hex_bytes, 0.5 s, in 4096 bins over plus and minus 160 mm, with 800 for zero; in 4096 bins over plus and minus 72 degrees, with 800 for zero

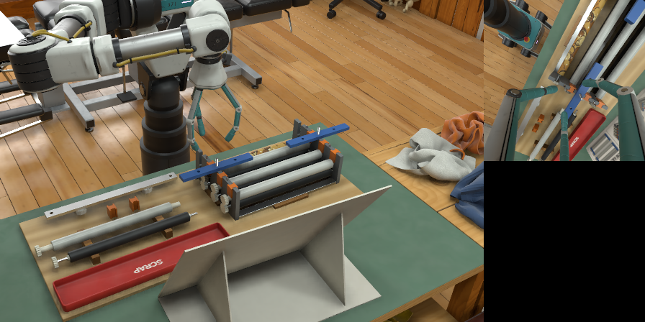R -51 801 1220, -1 100 0, 51 0 -86, 67, tips 0 -23 199, 42 25 199, -42 24 200. Base. Camera 958, 2 58 81, 100 -4 0

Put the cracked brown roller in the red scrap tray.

D7A6FD8948008008009DA800800800800800800800800800800800800
